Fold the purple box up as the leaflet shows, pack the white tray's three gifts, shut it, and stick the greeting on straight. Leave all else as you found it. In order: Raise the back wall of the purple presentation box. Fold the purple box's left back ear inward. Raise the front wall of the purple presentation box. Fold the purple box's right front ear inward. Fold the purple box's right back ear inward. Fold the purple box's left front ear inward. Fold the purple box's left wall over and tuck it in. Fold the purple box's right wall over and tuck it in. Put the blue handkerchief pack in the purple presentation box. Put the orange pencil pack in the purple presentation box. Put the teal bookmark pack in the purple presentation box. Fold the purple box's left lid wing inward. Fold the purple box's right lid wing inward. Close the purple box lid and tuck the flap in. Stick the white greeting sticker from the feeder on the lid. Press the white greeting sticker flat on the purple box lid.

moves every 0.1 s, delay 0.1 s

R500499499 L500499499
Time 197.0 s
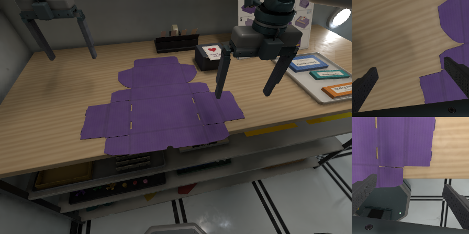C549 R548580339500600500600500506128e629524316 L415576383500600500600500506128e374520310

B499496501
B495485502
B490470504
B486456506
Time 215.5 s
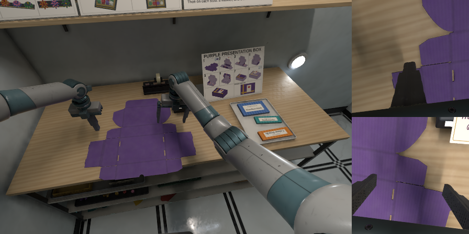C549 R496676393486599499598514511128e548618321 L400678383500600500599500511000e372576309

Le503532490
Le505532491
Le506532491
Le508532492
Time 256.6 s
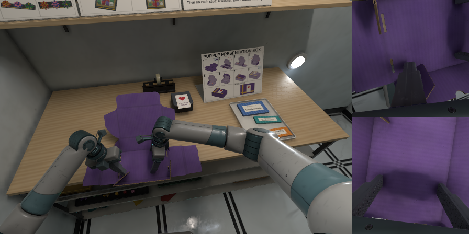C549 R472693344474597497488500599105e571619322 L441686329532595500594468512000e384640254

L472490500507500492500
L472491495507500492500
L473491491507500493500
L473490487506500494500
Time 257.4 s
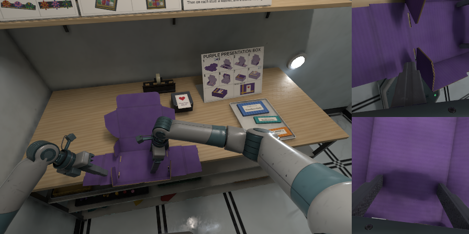C549 R472693345474597497488500599105e571619322 L424679324544589511589456508000e371633238

L459497471515492504500e487481427
L461506472519491506500e500486418
L463512473521490507500e513490414
L463515474522489508500
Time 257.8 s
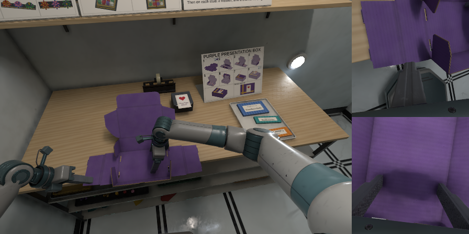C549 R473693345474597497488500599105e571619322 L410679315538587531590458508000e366626212

L463516474522489508500
L462516474523488508500
L461516474523488508500
L463515474522489508500
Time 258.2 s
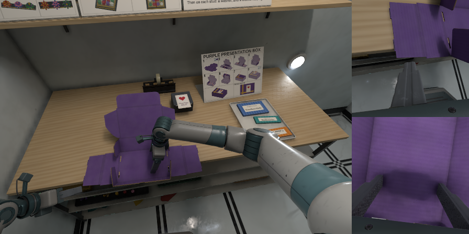C549 R473693345474597497488500599105e571619322 L400683308529581552592462509000e372624192

L472511480516491506500
hold
L493503495
hold
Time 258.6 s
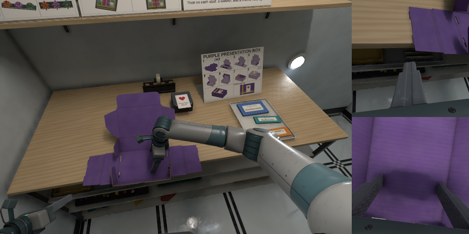C549 R472693345474597497488500599105e570619323 L391686303519572567593465511000e383622176

hold
hold
hold
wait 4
L502500500500500501540
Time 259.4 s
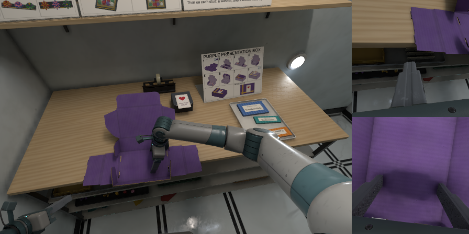C549 R472693345474597497488500599105e570619322 L391687303519572567593466511000e384622174

L501500500500500501540
L501499500500500500540
L501499500500500500512
hold
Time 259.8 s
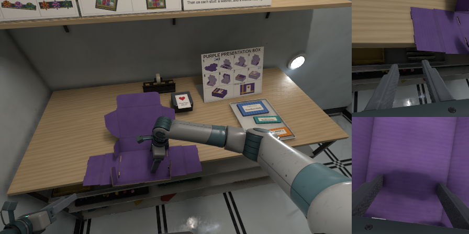C549 R472693345474597497488500599105e570619322 L391687303518572567593466511048e384622175

hold
L502506506
L504517517
L506528527
L509535535500501500500
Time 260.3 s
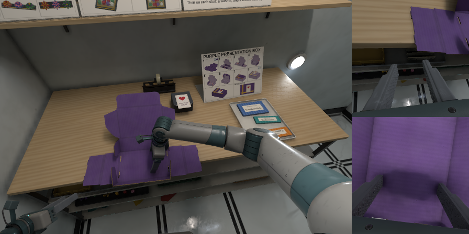C549 R472693345474597497488500599105e570619322 L391689304518572567593466511048e384624176

L509533535
L508526533e509527534
L505507526500500499500
R501509498 L503484516500500498500
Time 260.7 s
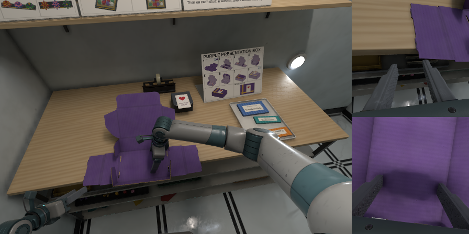C549 R472693345474597497488500599105e570619322 L394699315519572567593466510048e387634188

L504464510498501496500
L507453506495502493500
L512451505490505490500
L517452505486507488500
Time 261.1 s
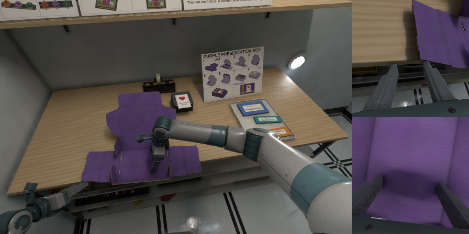C549 R472692346474597497489500599105e571619322 L395692318522572565592463510048e384632190

L521456505483509488500
L524460505481510488500
L529463506479511489500
L533467507478512490500
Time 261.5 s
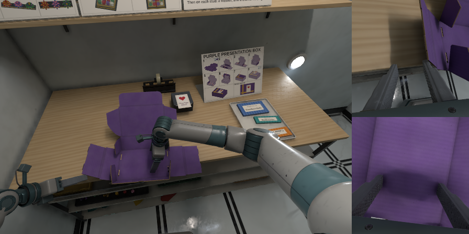C549 R472692345474597497490500599105e571619322 L402678320538579548587453510048e367625205

L537470508478513492500e474491572
L541473508479513493500
L545477509480513495500
L548482511482512497500
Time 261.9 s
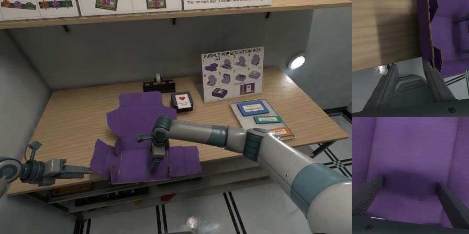C549 R473693345474597497490500599105e571619322 L411670322548583527585448510048e362623221

L535489509486509498500
L510496505
L485501499496503499500
L469505496
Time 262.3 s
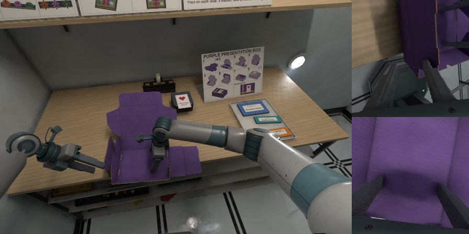C549 R472693345474596497490500599105e571619321 L422666324552585507584447510048e361624240

L464509495
L464513496
L465517497e496496490
L465520497
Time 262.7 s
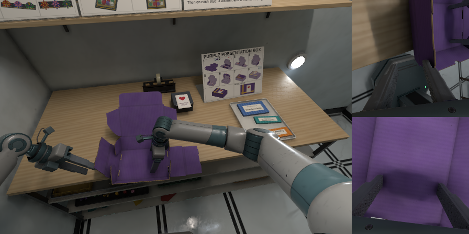C549 R473693345474597497489500599104e571619322 L411669324553585506584447509048e359620237

R502497496 L466522498
R502476496e503488509 L466525499
R502453496 L468525504
R502432499 L471523510
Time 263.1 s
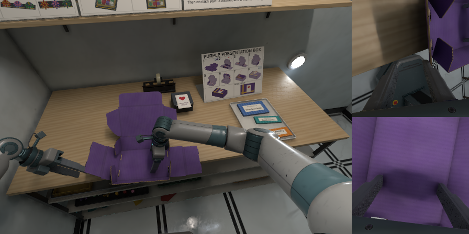C549 R473692344475597497489501599105e571619321 L402675323553584506584446509048e358620234

R513431500501500496500 L477519519
R530441503502500490500 L484513529
R547456507503500483500 L491507530
R561471509504500478500 L496503522
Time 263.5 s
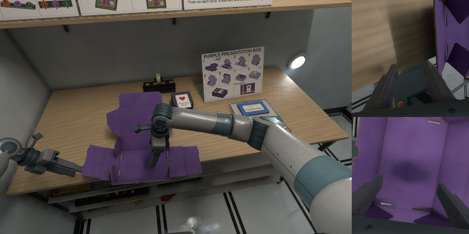C549 R476672344477597498489499599105e574610328 L394682328553584506584446509048e359621239

R557483509503501480500
R541490505502501486500
hold
hold
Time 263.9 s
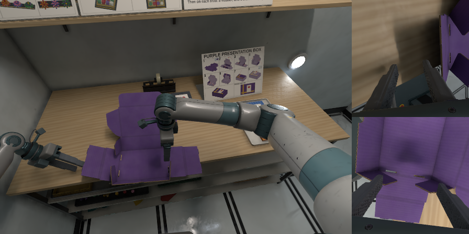C549 R492665346496600501489498599105e578601331 L393683333553585506584447509048e361622244

R504500500500500498500
R502500500
hold
R502504499500500500519
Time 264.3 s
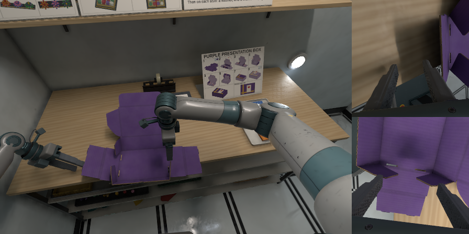C549 R494665347500600502489498599105e578600332 L393683334553585506584447509048e361622244

R503511499501501500500
R504519499501502500500
R505524499501503500500
R505523497500503500500
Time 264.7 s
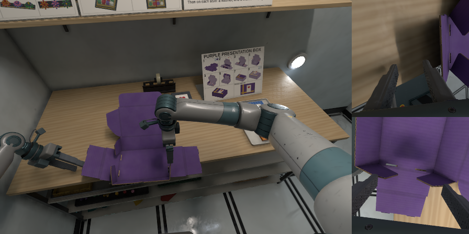C549 R494668347500600502490498599124e578603331 L393683334553585506584447509048e361622244

R504520492498502500500
R503515490
R503512490
hold
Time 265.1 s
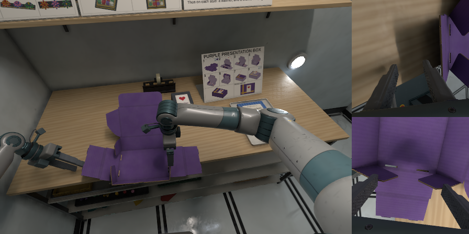C549 R495672346500600502492498600123e579605330 L392683334553585506584447509048e361622245

hold
hold
hold
R502519497500500499460
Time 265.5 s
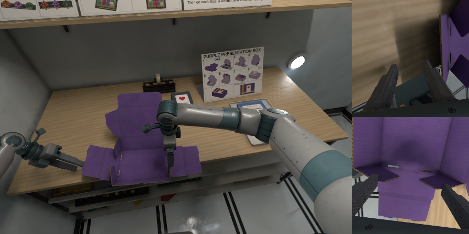C549 R495672346500600500492500600123e579605330 L392683334553585506584447509048e361622245

R502525497500500499460
R502526497500500499460
R502521498499500500480
hold
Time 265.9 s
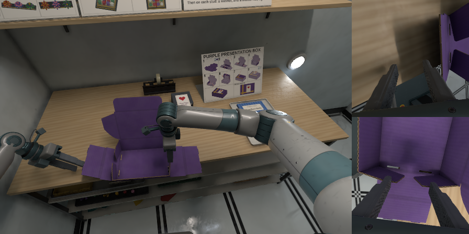C549 R495675346500600501492499600060e578606330 L392683334553585506584447509048e361622246

R503515498
hold
hold
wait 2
R503516498499501499473
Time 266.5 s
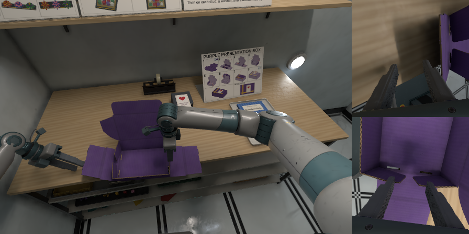C549 R495675346500600501492499600060e579606330 L392683335553585506584447509048e361622246

L503498502
R502513499500500499500 L511490507500502500500
L521480513500503500500
L530472514500503500500
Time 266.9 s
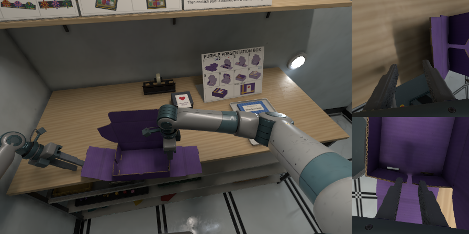C549 R495677345500600500492500600031e579607329 L393682335553585506584447509048e361622246

R502508500500500500500 L535469512
L539469508500502500500
L541471505500501500500
R502508499 L545474504
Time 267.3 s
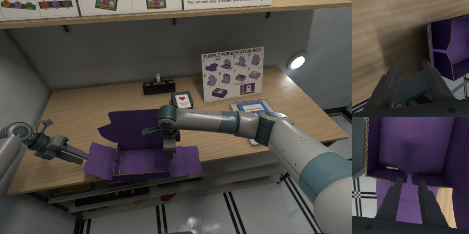C549 R495677345500600501492499600031e578607329 L402674338553585504585447507048e362622251

L547479504
L549485504
L549490504
L548498504
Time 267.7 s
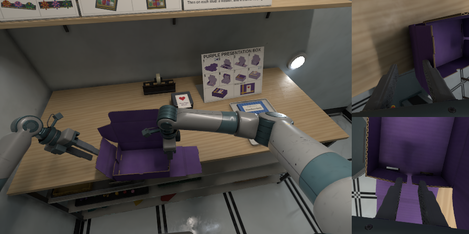C549 R495677345500600501492499600031e578607329 L418667340552585504585447506048e366625256

L545505504e523518513
L540514503500500500500
L534522502500500503500
L525528501499500508500
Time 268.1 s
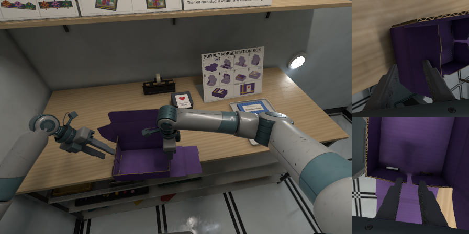C549 R495677345500600501492499600030e578607329 L430668341553585504585447506048e371629259

L516530501498500514500
L508527500498500520500
L504522500498500524500
L502518500498501527500
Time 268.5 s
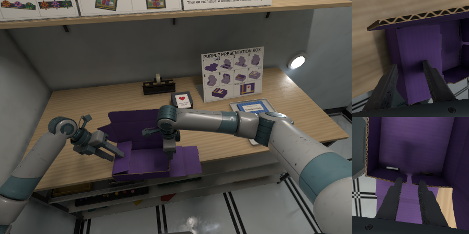C549 R495677345500600501492499600030e578607329 L436676341543590503590457507049e376632262

L502516500497500527500
L501517500497500527500
L500518500498500525500e518499529
L496521499498500519500e507495521
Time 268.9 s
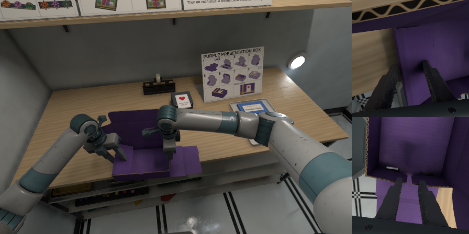C549 R495677345500600501492499600030e578607329 L436682341513599501599487508048e383633272

L492522499e499494511
L492518499
L494511499500500502500
hold
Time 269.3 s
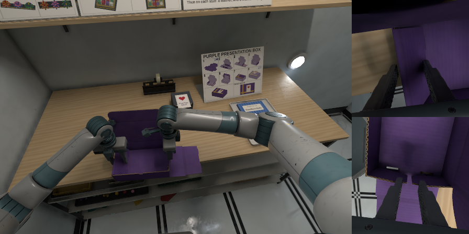C549 R494677345500600501492499600031e578607329 L435687341501600500600499508049e383631275

hold
hold
L499501500500500500460
L498501501500501500460
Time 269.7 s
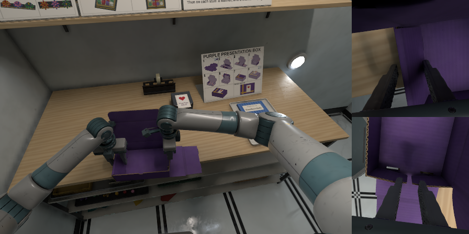C549 R495677345500600501492499600031e578607329 L434688341500600500600500508049e382631275

L497501501500501499460
L495500500500500497490
L496501500500500496490
L496502500500500496490
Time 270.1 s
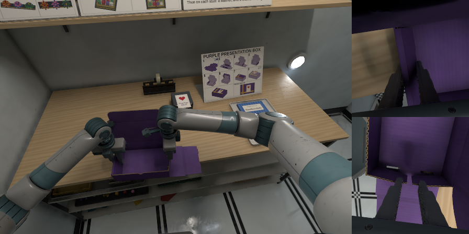C549 R495677345500600501492499600031e578607329 L434688341503600500600497507020e381631273

L497502500500500497490
L497502500500500499492
L498502500500500502493
L498502500500500504493
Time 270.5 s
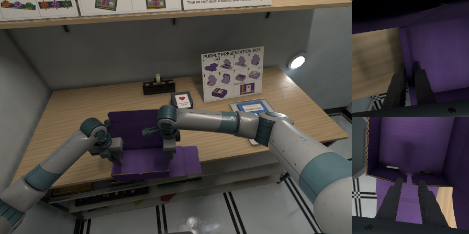C549 R495677345500600501492499600031e578607329 L433688341507600500599493507014e380630272

L498503500500500506493
L499503500500500506494
L499503500500500505494
L499502500500500503495
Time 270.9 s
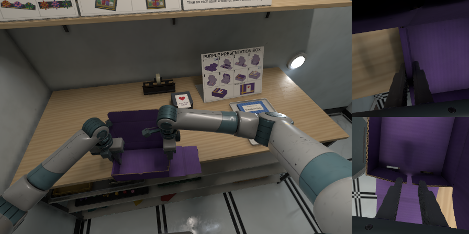C549 R495677345500600501492499600031e578607329 L432688341502600500600498507010e381631274

L500502500500500501495
hold
hold
L500504500500500500507
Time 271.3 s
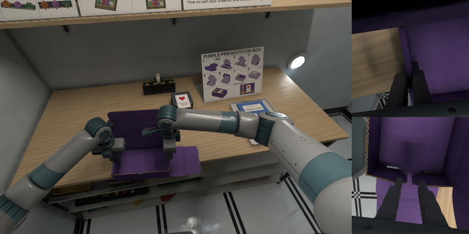C549 R495677345500600501492499600031e578607329 L432688341500600500600500507009e381631274

L500507500
L500509500
L500510500500500500507
L500511500
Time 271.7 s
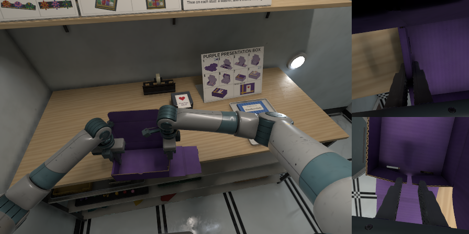C549 R495677346500600501492499600031e578607329 L432689342500600501600500507010e381631274

L500511499
hold
hold
hold
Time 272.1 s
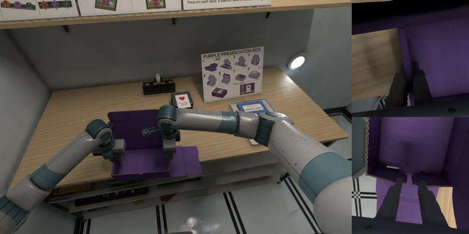C549 R495677345500600501492499600030e578607329 L432691341500600500600500507010e381631274

hold
hold
R502487499 L501504499499500500516
R504469497500503501500 L500501499
R513462491501513507500e530490499 L501482500500500500500
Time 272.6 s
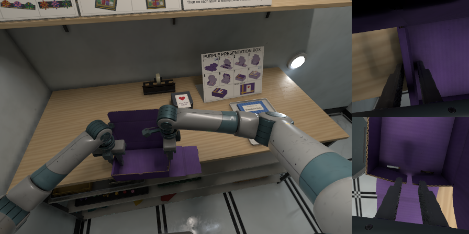C549 R495676345500600501492499600033e578607329 L432692341500600500600500507026e382631273

R525465483504525513500 L500459499
R537480476505535519500 L501443498e483474520
R541491474505539521500 L502439499e476462528
R532497480503530517500 L501454499e478465525
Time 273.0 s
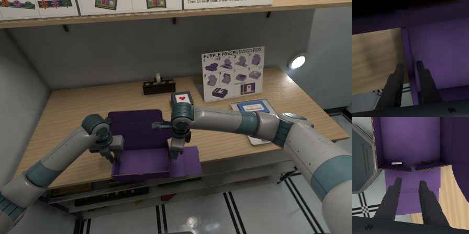C549 R502667340488599507518496598033e591606325 L433681340500600500600500507026e380629274

R519499488502518510500 L500473499
hold
hold
hold
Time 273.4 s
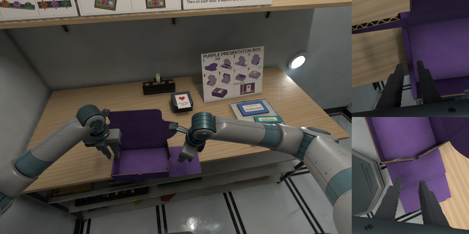C549 R508667336479597513538496592033e605611315 L432672341500600500600500507026e374620280

hold
hold
hold
hold
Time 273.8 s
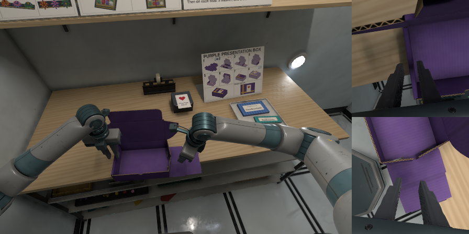C549 R508667336479597513538496592033e606611315 L432672341500600500600500507026e374620281

R501500498 L501499499
hold
hold
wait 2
R512502491502513507515 L501504499500500500474
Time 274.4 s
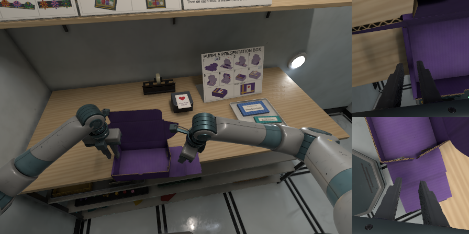C549 R508667336479597513538496592033e606611315 L432672341500600500600500507026e374620281

R525505484503525513500 L501508499
R536508477505535519500 L501511498
R541508475506539521500 L502511498
R542508474506541522500 L501512498
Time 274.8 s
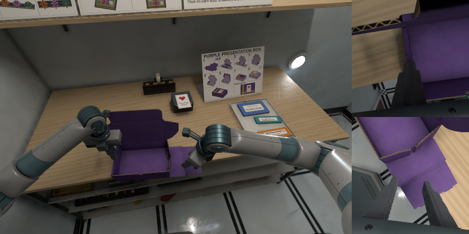C549 R515669331471593522560500580048e615615304 L433674340500600500600500507000e375621280

R542509474506541522500 L500513499
R541509475506541522500 L500514499
R541511475506541522500
R540514476506540522500e532502412
